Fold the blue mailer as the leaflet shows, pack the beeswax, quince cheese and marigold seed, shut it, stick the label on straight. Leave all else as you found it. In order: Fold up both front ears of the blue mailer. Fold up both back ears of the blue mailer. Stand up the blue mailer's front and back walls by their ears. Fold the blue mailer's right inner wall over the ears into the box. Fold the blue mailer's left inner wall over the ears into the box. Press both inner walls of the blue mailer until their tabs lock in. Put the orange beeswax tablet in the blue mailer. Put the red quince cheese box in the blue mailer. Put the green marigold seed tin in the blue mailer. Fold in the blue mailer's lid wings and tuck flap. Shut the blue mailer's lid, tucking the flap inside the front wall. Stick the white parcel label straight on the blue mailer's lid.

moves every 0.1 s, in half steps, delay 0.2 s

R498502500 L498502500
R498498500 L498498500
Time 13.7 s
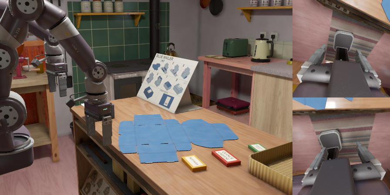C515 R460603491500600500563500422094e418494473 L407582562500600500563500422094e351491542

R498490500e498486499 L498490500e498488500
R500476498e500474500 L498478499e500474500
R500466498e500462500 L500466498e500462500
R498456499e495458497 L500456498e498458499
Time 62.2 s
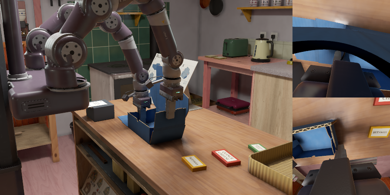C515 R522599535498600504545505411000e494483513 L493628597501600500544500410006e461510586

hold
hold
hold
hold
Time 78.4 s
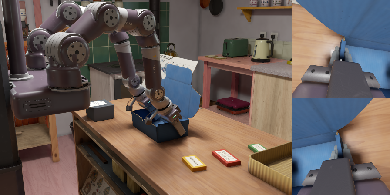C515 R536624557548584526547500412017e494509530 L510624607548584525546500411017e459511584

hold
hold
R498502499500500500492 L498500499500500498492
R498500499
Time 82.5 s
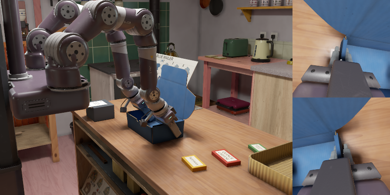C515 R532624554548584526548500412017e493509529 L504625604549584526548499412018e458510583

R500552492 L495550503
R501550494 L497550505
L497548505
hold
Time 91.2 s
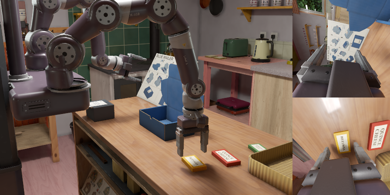C515 R539618495500600500595500532078e511497491 L494569627580531551473595486094e436485590

R501544494
R499552494
R500546498
R498528500
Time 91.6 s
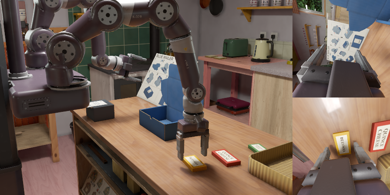C515 R539623494500600500595500532078e513501491 L494570627580531551473595485094e437485591

hold
hold
hold
R498502499
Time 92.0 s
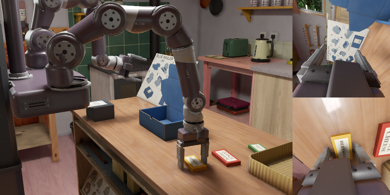C515 R539629494500600500595500532078e514507491 L494569627580531551473595485094e437485591

hold
hold
R498500499
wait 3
R498502499500500500497
hold
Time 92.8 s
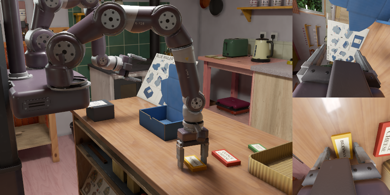C515 R539629493500600500595500532078e514507491 L494570627580531551473595485094e437485591

R498502500500500500497
hold
R498500500500500500497
hold
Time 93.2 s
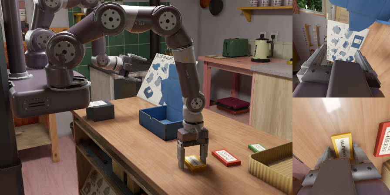C515 R539629493500600500595500532072e514507491 L494570627580531551473595485094e437485591

R498500500500500500497
hold
R498502499500500500497
hold
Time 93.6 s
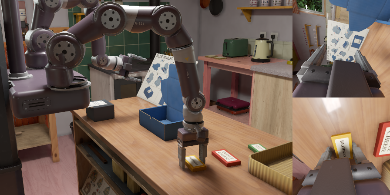C515 R539629494500600500595500532066e514507491 L494570627580531551473595485094e437485591

R498502500500500500497
hold
R498500500500500500497
hold
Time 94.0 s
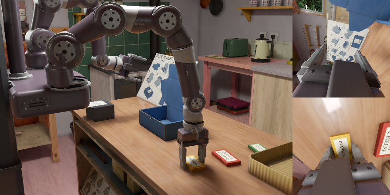C515 R539629493500600500595500532060e514507491 L494570627580531551473595485094e437485591

R498500499500500500497
hold
R500502500500500500497
hold
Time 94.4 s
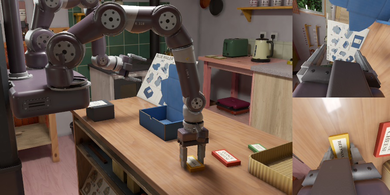C515 R539629493500600500595500532054e514507491 L494570627580531551473595485094e437485591

R498502500
hold
R498478499500506498500
R498436499500516498500
R497406503500522500500
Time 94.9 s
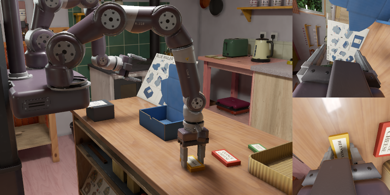C515 R539629493500600500595500532053e514507491 L494570627580531551473595485094e437485591

R494398510500526502500
R491418531500530502500
R486448561500534500500
R481476585500536500500
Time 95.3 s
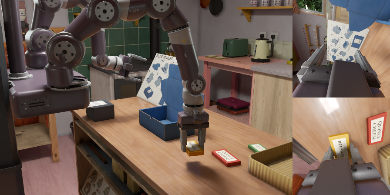C515 R539612494500600500598500517053e509492490 L494569627580531551473595485094e437485591

R478490596500536502500
R477496600502536501500
R475498601502536500500
R475498601502536500500
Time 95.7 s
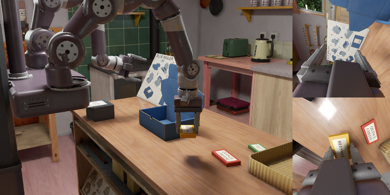C515 R536604510500600499600500491053e503486501 L495570627580531551473595485094e437485591

R475498601502536501500
R475498601502534501500
R475498601502534500500
R473500601502536500500
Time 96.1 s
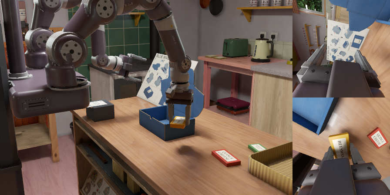C515 R531604532500600500594500465053e499488514 L494570627580531551473595485094e437485591

R468504600502536501500
R465506597502536501500
R463506597502536500500
R463506595502536500500
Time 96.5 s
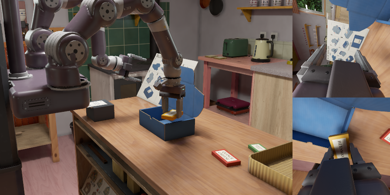C515 R525604553500600500581500442053e493491526 L494570627580531551473595485094e437485591

R463506597502536500500
R463508595502536501500
R461508596502534501500
R469506575502526500500
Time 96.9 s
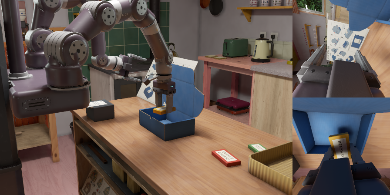C515 R518605574500600499563499422053e487498537 L494570627580531551473595485094e437485591

R484504537502514500500
hold
hold
hold
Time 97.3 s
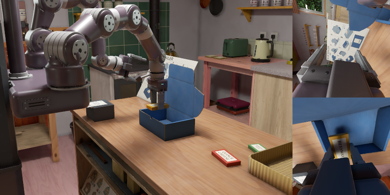C515 R512606589500600499547499412053e482505544 L494570628580531551473595485094e437485591

hold
hold
R500500498
hold
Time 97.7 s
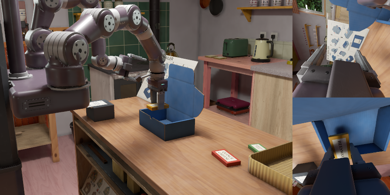C515 R512606589500600500547500412053e482505544 L494570627580531551473595485094e437485591

hold
R506536501
R511574504
R509592502
R502586501
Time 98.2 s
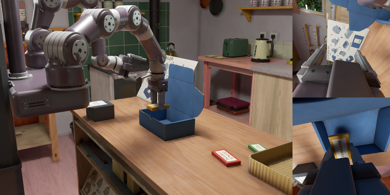C515 R513608589500600500547500412053e483508545 L494570627580531551473595485094e437485591

R498566499
R498542499
R498520499
hold
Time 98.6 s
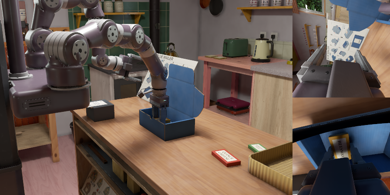C515 R514626590500600500547500412053e485523547 L494570628580531551473595485094e437485591

hold
hold
R500500498500500500528
hold
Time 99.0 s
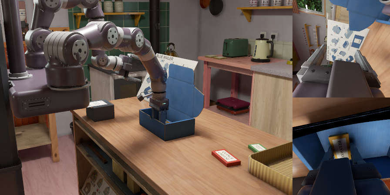C515 R514628590500600500547500412053e485526547 L494570628580531551473595485094e437485591

hold
hold
R499500496
hold
R500478498
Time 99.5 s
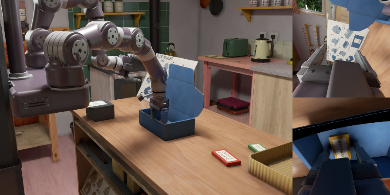C515 R514628590500600500547500412081e485526547 L494570628580531551473595485094e437485591

R500442498
R498414499
R497406497
R509426475500492500500
